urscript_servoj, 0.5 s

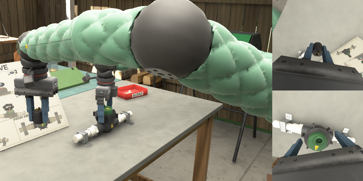R joints 98 -3 -93 73 -82 88 -133, 779 299 76, 0 0 -100, 47 -88 0, 110. L joints -31 121 24 92 116 -79 136, 749 615 167, 0 0 -100, 85 52 0, 30. Torso joints 530. Camera 37 1082 511, 58 -76 -30, -79 -61 3
servoj([1.7029, -0.0463, -1.6282, 1.2682, -1.4323, 1.5431, -2.3220]) # right
rq_move(0) # right
servoj([-0.5451, 2.1146, 0.4255, 1.6042, 2.0238, -1.3774, 2.3696]) # left
rq_move(186) # left
set_torso([0.530])

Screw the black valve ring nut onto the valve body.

servoj([1.7031, -0.0462, -1.6278, 1.2698, -1.4344, 1.5423, -2.3363]) # right
rq_move(89) # right
rq_move(218) # left
